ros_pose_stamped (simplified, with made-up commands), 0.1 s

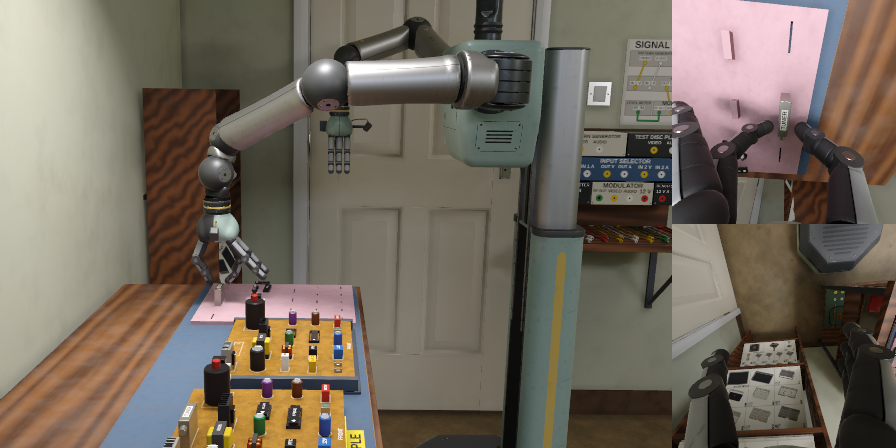R 391 -395 1022, 0 0 -100, 0 100 0, 126, tips 0 -75 145, 23 74 147, 0 74 147, -23 74 147. L 660 145 827, -1 0 -100, 100 1 -1, 23, tips 0 21 145, 23 -100 131, 0 -20 147, -23 -101 131. Base. Camera 410 1599 1237, -1 -98 -19, -100 0 1
right_pose: {position: {x: 0.3907, y: -0.3954, z: 1.0222}, orientation: {x: 0.000, y: -1.000, z: -0.001, w: 0.001}}
right_gripper: {position: 0.1261}
right_thumb: {thumb_x: 0.0000, thumb_y: -0.0753, thumb_z: 0.1451}
right_index: {index_x: 0.0230, index_y: 0.0736, index_z: 0.1467}
right_middle: {middle_x: 0.0000, middle_y: 0.0736, middle_z: 0.1467}
right_ring: {ring_x: -0.0230, ring_y: 0.0736, ring_z: 0.1467}
left_pose: {position: {x: 0.6603, y: 0.1446, z: 0.8270}, orientation: {x: -0.705, y: -0.709, z: 0.003, w: 0.002}}
left_gripper: {position: 0.0232}
left_thumb: {thumb_x: 0.0000, thumb_y: 0.0212, thumb_z: 0.1451}
left_index: {index_x: 0.0230, index_y: -0.1002, index_z: 0.1314}
left_middle: {middle_x: 0.0000, middle_y: -0.0197, middle_z: 0.1468}
left_ring: {ring_x: -0.0230, ring_y: -0.1007, ring_z: 0.1309}
base: {forward: 0.0000, left: 0.0000, turn_left: 0.000}

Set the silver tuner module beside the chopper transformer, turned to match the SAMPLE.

right_pose: {position: {x: 0.3906, y: -0.3957, z: 1.0225}, orientation: {x: 0.000, y: -1.000, z: -0.001, w: 0.001}}
left_pose: {position: {x: 0.6608, y: 0.1449, z: 0.8255}, orientation: {x: -0.705, y: -0.709, z: 0.000, w: 0.002}}
left_gripper: {position: 0.0229}
left_thumb: {thumb_x: 0.0000, thumb_y: 0.0213, thumb_z: 0.1446}
left_index: {index_x: 0.0230, index_y: -0.1025, index_z: 0.1292}
left_middle: {middle_x: 0.0000, middle_y: -0.0191, middle_z: 0.1467}
left_ring: {ring_x: -0.0230, ring_y: -0.1030, ring_z: 0.1287}
